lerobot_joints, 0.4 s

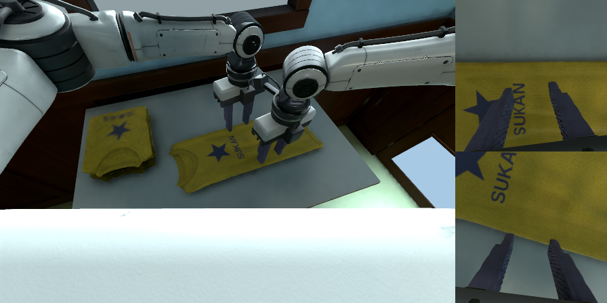R joints 96 36 -105 118 89 -78 53, 374 -123 828, 0 -1 -100, 47 -88 1, 50. L joints 91 3 -100 71 95 -81 -84, 488 -32 828, 0 0 -100, 47 -88 0, 50. Torso joints 305. Base. Head 0 60. Camera 136 0 1257, 50 0 -87, 0 -100 0
{"right_j1.pos": 96.5, "right_j2.pos": 35.7, "right_j3.pos": -105.5, "right_j4.pos": 117.9, "right_j5.pos": 89.3, "right_j6.pos": -77.8, "right_j7.pos": 53.2, "right_grip.pos": 39, "left_j1.pos": 91.4, "left_j2.pos": 2.7, "left_j3.pos": -100.2, "left_j4.pos": 71.4, "left_j5.pos": 94.7, "left_j6.pos": -80.9, "left_j7.pos": -83.8, "left_grip.pos": 39, "t1.pos": 304.7, "forward.pos": 0.0, "left.pos": 0.0, "turn_left.pos": 0.0, "pan.pos": -0.1, "tilt.pos": 60.1}

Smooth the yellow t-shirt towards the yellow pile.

{"right_j1.pos": 93.9, "right_j2.pos": 30.7, "right_j3.pos": -105.3, "right_j4.pos": 115.3, "right_j5.pos": 87.5, "right_j6.pos": -76.3, "right_j7.pos": 63.8, "right_grip.pos": 41, "left_j1.pos": 89.0, "left_j2.pos": -1.6, "left_j3.pos": -100.2, "left_j4.pos": 62.1, "left_j5.pos": 93.8, "left_j6.pos": -80.6, "left_j7.pos": -96.1, "left_grip.pos": 39, "t1.pos": 304.7, "forward.pos": 0.0, "left.pos": 0.1, "turn_left.pos": 0.0, "pan.pos": -0.1, "tilt.pos": 60.1}
